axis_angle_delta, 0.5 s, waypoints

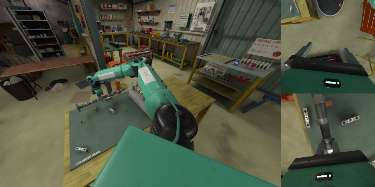R 660 -492 118, 0 1 -100, -89 46 0, 24. L 378 296 574, -1 0 -100, -57 82 1, 110. Base. Head -66 38. Camera 93 -80 664, 32 -71 -62, -91 -41 0

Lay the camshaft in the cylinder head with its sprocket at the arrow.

right position: -13.2 -6.5 9.3; rotation: 0.03 -0.05 1.00 32.6; gripper: 0.0
left position: -0.1 0.0 0.0
base: 0.0 0.0 0.0
head: 0.1 0.0
